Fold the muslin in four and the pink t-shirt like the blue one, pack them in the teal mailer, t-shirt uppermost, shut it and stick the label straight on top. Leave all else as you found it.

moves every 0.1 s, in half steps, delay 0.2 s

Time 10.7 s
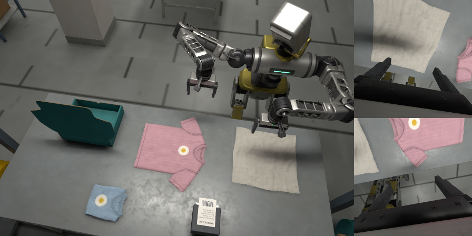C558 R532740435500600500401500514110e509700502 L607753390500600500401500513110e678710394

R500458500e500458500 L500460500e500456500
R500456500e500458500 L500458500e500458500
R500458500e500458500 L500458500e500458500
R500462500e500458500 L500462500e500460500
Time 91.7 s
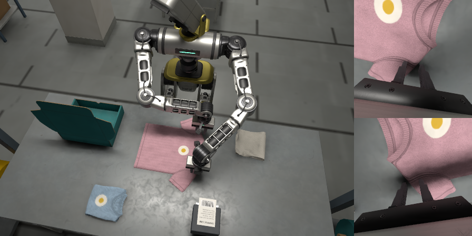C558 R534797413495600500401495514032e466735425 L527797357495600500599505486031e578723406

R504512500 L502512499
R503508501
hold
R500500500
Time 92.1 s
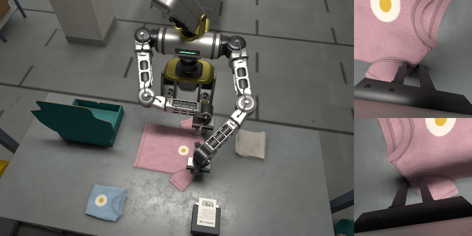C558 R535800413495600501401495513032e467737426 L527800357494600501599506486031e578724406

hold
hold
R500504500 L500504500
R500506500 L499506498
R500508500 L500508500
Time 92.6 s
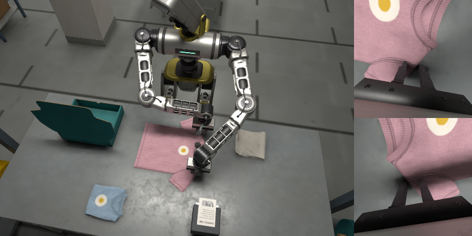C558 R535800414495600501401495513032e467737426 L527800357494600501599506486031e578724406

R500508500 L500506500
R498510501 L500506500
hold
hold
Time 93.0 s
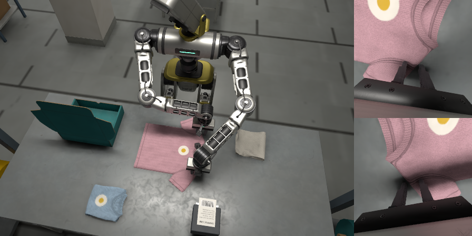C558 R535801414495600501401495513032e467737426 L527801357494600501599506486031e577725407

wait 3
R498508501
hold
hold
R498508501501500502497 L498506501500500500497
R496508500
R494508501501500502495 L496506500501500502495
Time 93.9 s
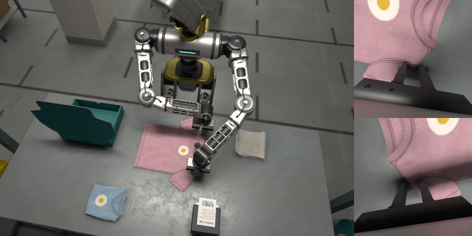C558 R535801414495600501401495513030e468737426 L527801357495600501599505486030e577725406

L494506501
R494508501501500502496 L494506501501500502496
R491510500
R491508500501500502496 L497506502500500500497
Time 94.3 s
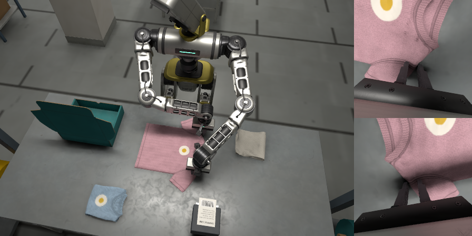C558 R535801414494600501401494513020e467737426 L526801357494600501599506486019e577725407

R491508500 L495508503501500502500
R494510501501500502496 L496508500501500502495
R491508500 L496508500
R493508500501500502497 L497508502500500500497
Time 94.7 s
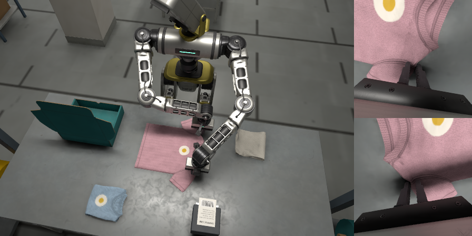C558 R534801414493600501401493513012e467737426 L525801357492600501599508486011e577726407

R491508500 L497508502501500502500
R494510501501500502497 L497508502501500502497
R491508500 L496508500
R491508500502500503500 L494510501501500502500
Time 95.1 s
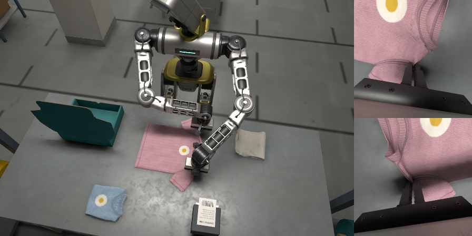C558 R533801414492600501401492513003e466737426 L524801357491600501599509486003e577726407

R491510500
L497510502
R494508501 L497508502
hold
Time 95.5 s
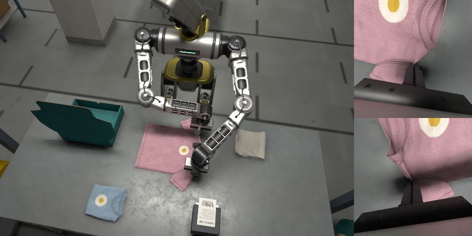C558 R532801414492600502401491513003e466737426 L524801357490600501599510486003e576726407

R496510500501502502500
hold
R496508500
R496508500501500502500
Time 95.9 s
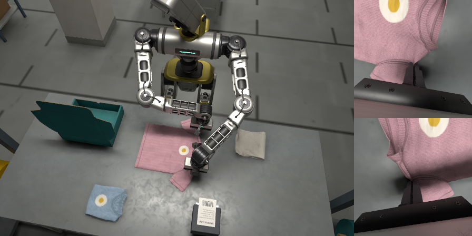C558 R532801414491600502401491514003e466737426 L523801357490600501599510486003e576726407

hold
L501508502
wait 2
R494502501500500496500 L498500501501500495500
R489494501500500491500 L496494500501500490500
R488486502499500489500 L493486500499500487500
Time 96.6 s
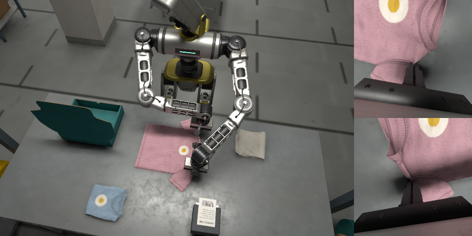C558 R531801414492600501401492513003e465737426 L523800357492600501599508486003e576726407

R490478503498500488500 L491478500498500488500
R490472503 L490472503
R486468503 L486468503501500497500
R485462502 L485462502
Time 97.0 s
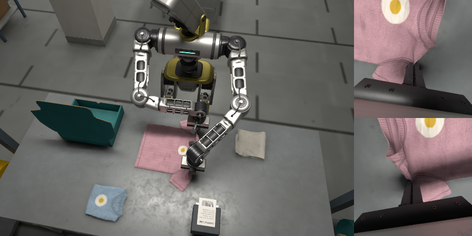C558 R529797415500600500401499514003e459737426 L521797357499600500599501486002e572724406

R484460504 L481460504
R482458505 L482458505
R480456505 L482456505
R480456505500498500500 L484456504500498500500
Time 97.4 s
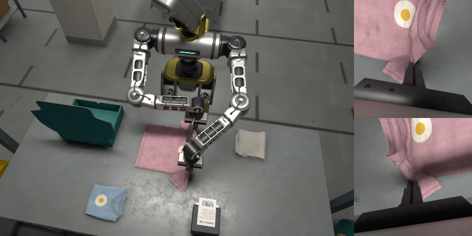C558 R525787416500600500401500514003e454733424 L518788358500600501599500486002e571719405

R480456505500494500500 L485456506500494500500
R480456509500492500500e480472493 L488454507500492500500e499472498
R475454509501494502500 L488452507500492500500e498468497
R475452509501494502500 L489452509500492500500
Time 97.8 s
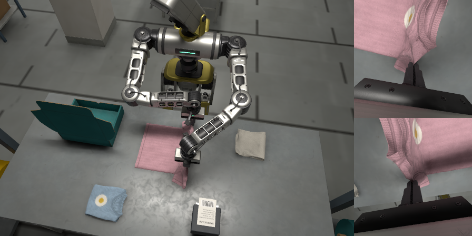C558 R522779417500600500401500511003e451730424 L515779359500600501599500489002e570716404

R475452509500492500500 L487454510500494500500
R475454512500492500500 L489454509500492500500
R473454513500492500500e474464499 L491454512500492500500
R475456512500492500500e476452498 L494454510500494500500
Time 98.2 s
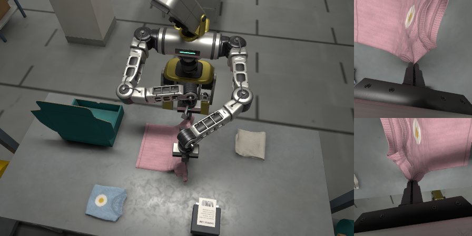C558 R515767419499600500400499505003e444723423 L512767361500600501600500495002e570708404

R474458510500492500500e475456500 L499456510500492500500
R473460513503488501500e476454502 L500460512500486500500
R473460513503482501500e472450504 L503462514502482499500
R471462514500480500500 L506462515502482499500
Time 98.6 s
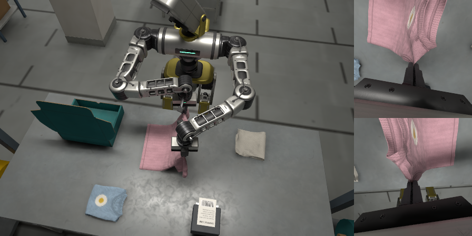C558 R510758422499600500400499498003e438713423 L511758364500600500600500503002e571704404

R471462514500480500500 L507462517500480500500
R469462515500480500500 L507462521500480500500
R469462515500480500500 L510462522500480500500
R469464515501480502500e469454515 L511462524500480500500
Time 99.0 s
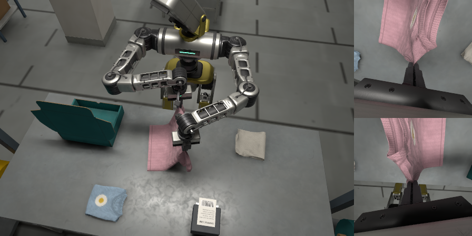C558 R504750424500600500401500484003e434708424 L512751367499600500599500515002e574701404

R469464515501482502500e470452517 L512464525500480500500
R469466515500482500500e473470518 L513466527500480500500
R472468516500480500500e471472519 L511468528502480499500
R472468516500480500500e473462522 L512470530502480499500
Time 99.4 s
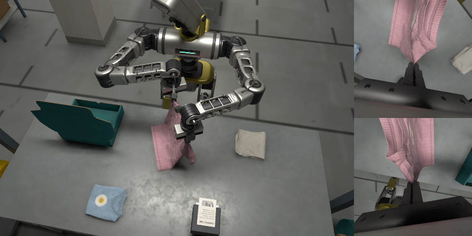C558 R497742428500600500405500469003e426699428 L515742373499600500595501532002e580696405

R474470515501480502500e474472519 L513470532500482500500
R476472514501480502500e479482516 L515472531500482500500
R477474513502480499500 L515472531500480500500
R479474512502478499500 L514474533502478499500
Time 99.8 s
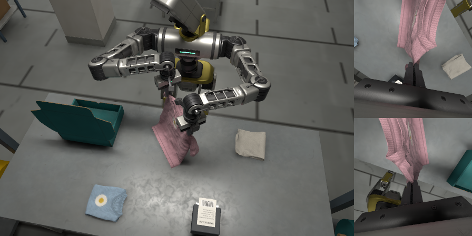C558 R492736431499600500410499456003e421694432 L517736379499600500590501543002e583693406

R479474512503476501500e484484516 L516474537502476499500
R481474511503476501500e480474521 L518474540503474498500
R482474513502476499500e480480521 L520474544503476498500
R482476513502476499500e482488517 L521474545503476501500
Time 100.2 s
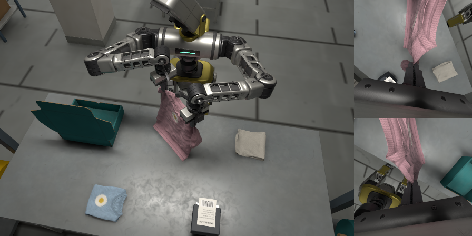C558 R487730433500600501419500442003e417691435 L521730386500600500581500558002e588690407

R481476511502476499500e483486519 L522476547503476501500
R483478510503476501500e482480522 L523478549503476498500
R485480511503476501500e488484519 L522480550503474498500e527478515
R487482510502476499500 L522482550503474498500
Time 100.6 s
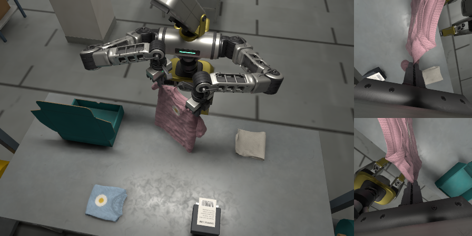C558 R483724436500600502433502426003e412686441 L526724398500600503568498574002e595686410

R488486511502474499500 L522486550503476498500
R490492510503474501500e492494509 L518490547502476499500
R494494510504476500500e492484514 L515494547502476499500
R497496511503480498500 L512496546503480498500
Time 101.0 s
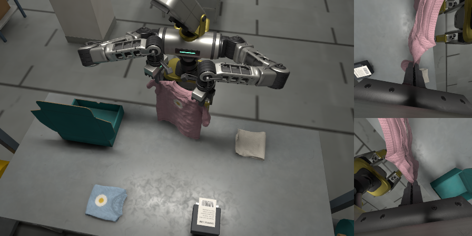C558 R480721439500600504448504415003e411685443 L530721409500600504553497585002e600683414

R498498513503484498500 L512498546505484497500
R498500513503484498500 L511500544505484497500
R500500512503484498500 L513502543503484498500
R500500512503486498500 L511500544503484498500
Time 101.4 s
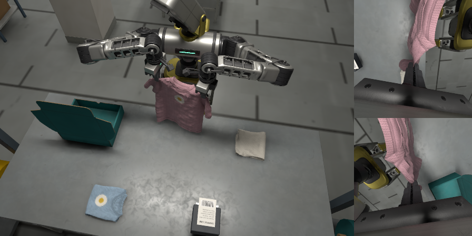C558 R479720441501600507460507409003e410684444 L533721419501600507540493591002e603681416

R499502514503486498500 L510500542503484498500
R499502514503484498500 L510500542505486497500
R499500514503484498500 L510500542506486499500
R501500513503484498500 L508502542503484498500e509486511
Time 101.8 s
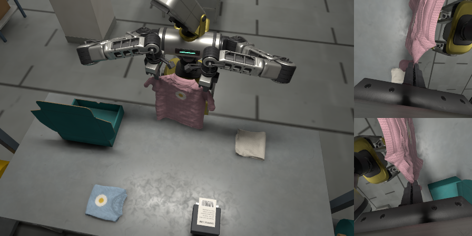C558 R479721444502600509471509405003e409686444 L535721428501600509529491595002e605680417

R502502515503486498500 L508502542503484498500e507484512
R502504515503486498500 L508502542503486498500
R501504513503486498500 L508502539503486498500
R500502509502490499500 L504502523503490498500
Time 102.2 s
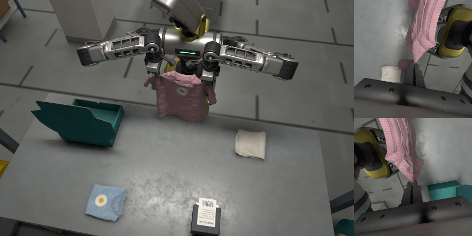C558 R479721447502599512480512403003e409687444 L537721436501599512519488597002e607678419

hold
L500500500
hold
hold
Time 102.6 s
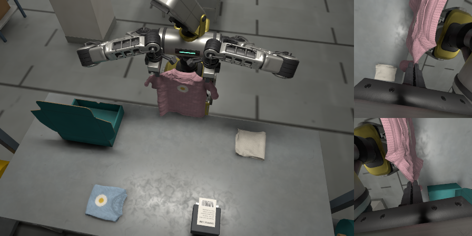C558 R480721448502599513486513402003e409687444 L537721440501599514513486598002e607676420

hold
hold
hold
hold
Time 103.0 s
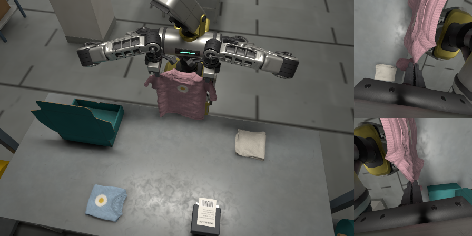C558 R480721448502599513486513402003e409687444 L538721440502599514514486598002e607677420

hold
hold
hold
hold
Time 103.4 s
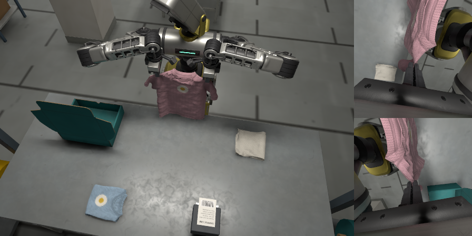C558 R480721448502599513486513402003e409687444 L538721440502599514514486598002e607677420

hold
hold
hold
hold
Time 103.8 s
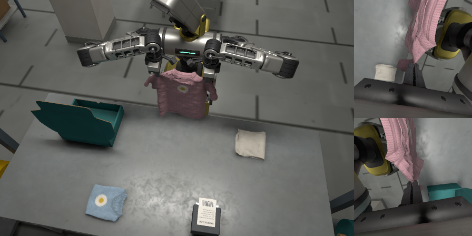C558 R480721448502599513486513402003e409687444 L538721440502599514514486598002e607677420

hold
hold
hold
hold
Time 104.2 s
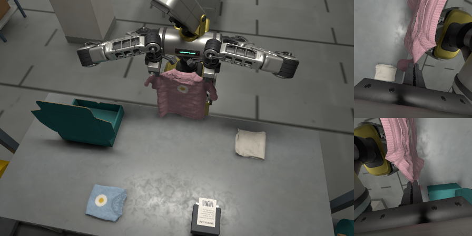C558 R480721448502599513486513402003e409687444 L538721440502599514514486598002e607677420

R501508495 L500508496
R502516487 L499518489498500501500
R499520482 L499522482
R498520480498500501500 L497522479497502499500
R498524476497500502500 L495522475496502500500
R497526470496500500500 L495524471496500500500
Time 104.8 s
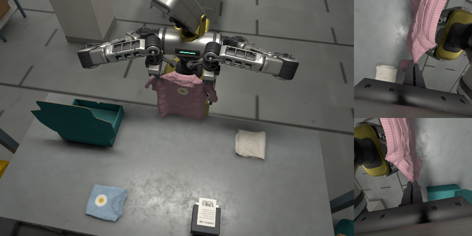C558 R480724446502599513486513402003e409689443 L537724438501599513514487598002e607678419

R495524466496500500500 L496526465496500500500
R494524465496500500500 L495524464496500500500
R494524465496500500500e498510501 L494522465496500500500
R496522465497500502500 L495522466496500500500
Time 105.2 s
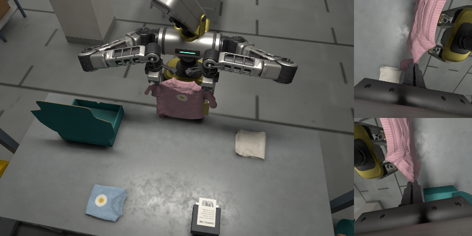C558 R479730439501599510486510401003e409694442 L536730431501600510515490598002e607683417

R495520466497500502500 L495522466497500502500
R495520466496500500500 L496520465497498502500e502508499
R495520466 L496520465
R495522466496500500500 L495522466496500500500
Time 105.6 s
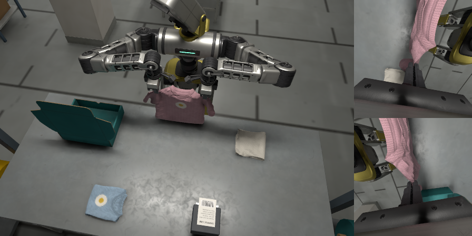C558 R478735431500600508486508401003e409696442 L535735423501600507515493599002e607685416

R495526464 L495526466
R495528464 L495526464496500500500
R495528464497500502500 L494530462
R495530464496500500500 L494532462
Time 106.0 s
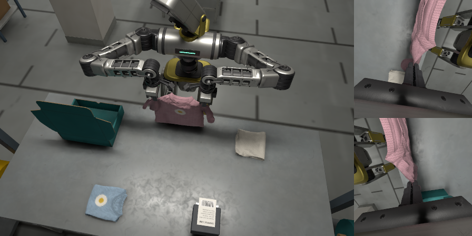C558 R477739425500600505486505401003e409699441 L534739417500600505514495599002e606687415

R494532462496500500500 L495532464497500502500
R493534463 L495532464496500500500
R494534462496500500500 L495534464496500500500
R494534462 L494534465
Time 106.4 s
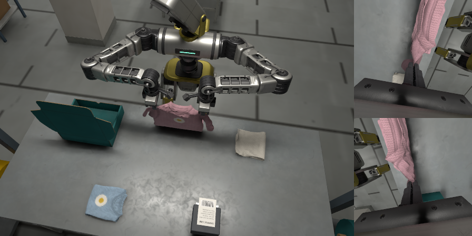C558 R476747416500600503486503401003e409704440 L533747408500600503514497599002e605692413

R494534465 L494532465
R496532468498500501500 L496532465496500500500e493506495
R496530468 L496532468e493508495
R497530470 L494528469
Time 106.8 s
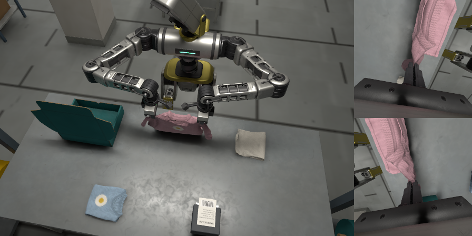C558 R474754408500600502486502401003e411707439 L532754400500600501514499599002e603696412

R497530470497500499500 L495528471
R495528471e505506497 L497528470
R496528472e509502492 L498528471
R496528472e509510492 L496530472
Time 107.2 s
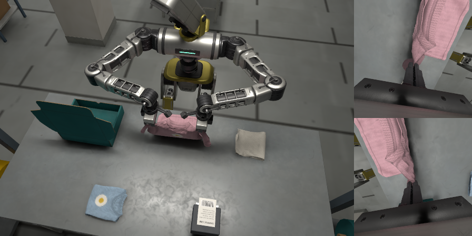C558 R474760402500600501486501401003e412710438 L531760394500600500515500599002e601698410

R496528472e511514491 L497530474
R496524472 L496524472
R496528477 L496528477
R497526479 L496526477
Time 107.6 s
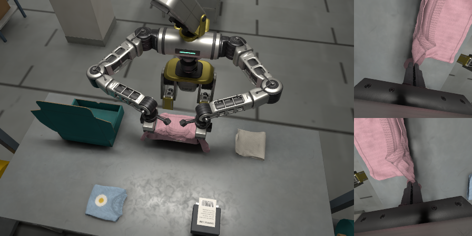C558 R473766396500600500486500401003e414711437 L530766388500600500515500599002e599701409

R497516486 L498516485
hold
hold
hold
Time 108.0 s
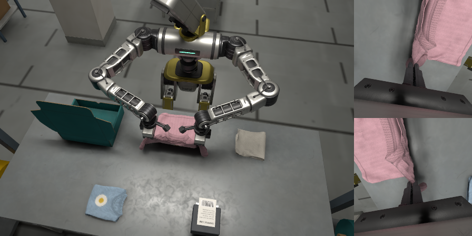C558 R472771391500600500486500401003e415714435 L530771383500600500515500599002e596704408

hold
hold
hold
hold
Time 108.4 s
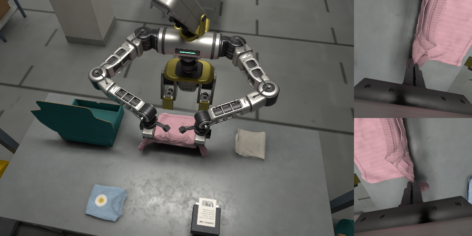C558 R472771391500600500486500401003e415714435 L530771383500600500515500599002e596704408

hold
hold
hold
hold
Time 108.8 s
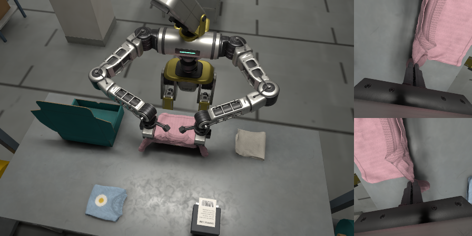C558 R472771391500600500486500401003e415714435 L530771383500600500515500599002e596704408

hold
hold
hold
R499516487 L497516486
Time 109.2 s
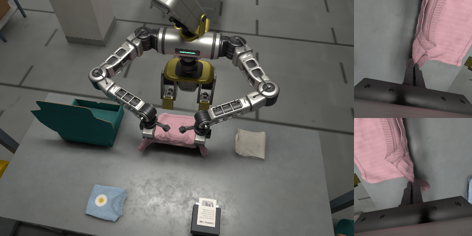C558 R472771391500600500486500401003e415714435 L530771383500600500515500599002e596704408

R498530471 L496530472
R495536466 L495536466
R495532466 L495532466500498500500
R496532468 L496532468
